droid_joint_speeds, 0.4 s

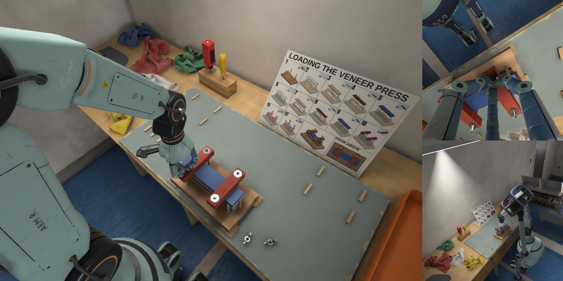R joints -11 -2 136 -4 40 -12, 276 54 151, -4 -2 -100, 90 44 -5, 12, tips 0 -14 147, 11 7 146, -13 7 146. Torso joints 262. Base. Camera 91 -270 741, 43 43 -79, 64 -76 -7

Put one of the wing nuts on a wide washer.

[0.03, -0.05, 0.07, 0.06, -0.13, -0.07, 0.86, 0.000, -0.032, 0.009, 0.018, 0.018, 0.007, -0.020, 0.020, 0.008, 0.000, 0.000, 0.000, 0.000]
